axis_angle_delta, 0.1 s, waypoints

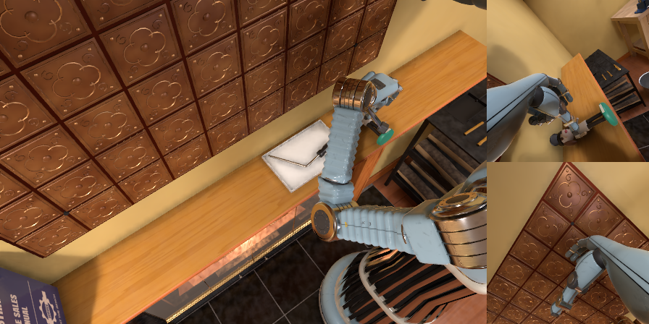R 379 70 553, 21 98 1, 98 -21 -4, 108, tips 16 23 126, 25 155 127, 7 155 127, -11 156 122, -28 156 103. L 387 -43 114, 7 2 -100, -16 99 1, 58, tips 16 -52 128, 25 -126 127, 7 -127 128, -9 -63 71, -21 -61 63. Camera 59 550 902, 44 -22 -87, -56 -83 -7

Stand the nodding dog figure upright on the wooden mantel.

right position: 0.0 0.0 0.0
left position: -0.5 -0.9 -0.3; rotation: -0.30 0.52 -0.80 7.3; gripper: 5.8; thumb: 0.0 0.1 0.0; index: 0.0 -0.1 0.1; middle: 0.0 0.0 0.0; ring: 0.0 0.0 0.0; little: 0.1 0.0 0.0
